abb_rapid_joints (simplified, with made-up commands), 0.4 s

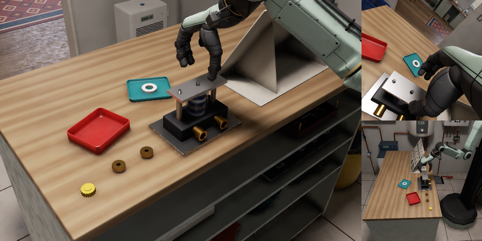R joints -6 8 110 -12 -83 18, 617 29 179, 0 0 -100, 97 -26 0, 64, tips 19 14 148, 31 98 150, 8 98 150, -13 48 80. Torso joints 835. Camera 208 685 628, 45 -64 -62, -81 -58 2
MoveAbsJ [-5.7,8.4,109.6,-12.2,-83.2,18.4], v10, fine, tool0;
g_MoveTo 64.4;
Set_thumb [19.4,14.2,148.4];
Set_index [30.6,97.7,149.8];
Set_middle [8.4,97.9,149.9];
Set_ring [-13.5,48.1,79.6];
Set_torso [834.5];

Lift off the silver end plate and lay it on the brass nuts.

MoveAbsJ [-5.8,8.3,108.8,-12.5,-82.5,18.7], v20, fine, tool0;
g_MoveTo 64.8;
Set_thumb [19.5,14.0,148.4];
Set_middle [8.3,98.7,149.9];
Set_ring [-13.5,48.1,79.7];
